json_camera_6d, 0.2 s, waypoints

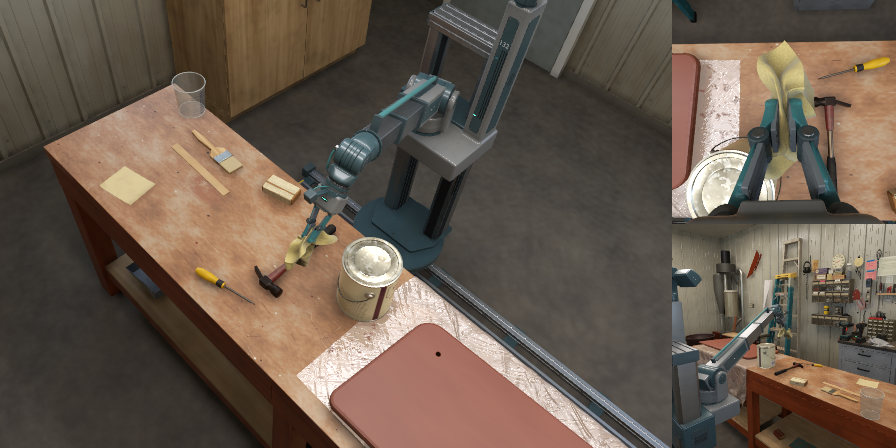R -65 28 1465, -45 82 35, -74 -56 37, 7. Base. Camera 2383, 9 -62 -78
{"arm": {"position": [-0.065, 0.028, 1.465], "rotation": [-0.501, 0.090, -0.861, -0.738, -0.564, 0.371], "gripper": 0.007}, "base": [0.000, 0.000, 0.000]}

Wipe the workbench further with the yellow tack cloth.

{"arm": {"position": [-0.119, -0.005, 1.494], "rotation": [-0.516, 0.079, -0.853, -0.720, -0.580, 0.382], "gripper": 0.005}, "base": [0.000, 0.000, 0.000]}
